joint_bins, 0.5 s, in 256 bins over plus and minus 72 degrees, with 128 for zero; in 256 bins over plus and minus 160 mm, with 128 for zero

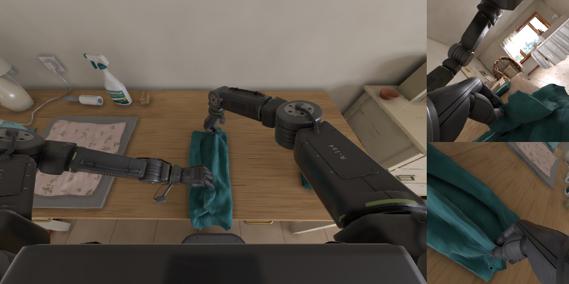R joints 77 3 -102 45 98 -64 -45, 580 -15 835, -3 -44 -90, 7 90 -44, 0, tips 14 34 106, 19 45 106, 3 42 106, -10 38 102, -23 40 92. L joints 77 47 -128 118 41 20 12, 318 10 871, 0 -61 -79, 0 79 -61, 0, tips 12 -32 104, 18 -42 106, 3 -40 106, -10 -38 102, -24 -40 92. Torso joints 743. Base. Head 0 54. Camera 127 1 1402, 58 0 -81, 0 -100 0

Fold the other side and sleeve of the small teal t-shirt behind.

128 128 128 128 128 128 128 0 128 128 128 128 128 128 128 128 128 128 128 128 128 128 128 123 123 141 133 134 107 126 0 128 128 128 128 128 128 128 128 128 128 128 128 128 128 128 128 128 128 128 128 128
